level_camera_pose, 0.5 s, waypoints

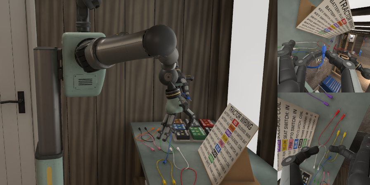R 185 384 1179, 29 96 -5, -88 25 -40, 22, tips 0 -20 129, 23 100 131, 0 19 131, -23 103 129. L 252 316 1572, 28 64 -72, 15 -76 -63, 4, tips 0 12 144, 23 -78 145, 0 -10 146, -23 -78 145. Base. Camera 606, 0 19 98, 100 -1 0
R546596545529596495412525460022t500500500i500500500m500500500r500500500 L563579643528564428515424437004t500500500i500500500m500500500r500500500 B500500500

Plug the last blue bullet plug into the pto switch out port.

R539602575508600500400508497022i500503497 L563579643528564428515423438000t500474486m500539472r500499500
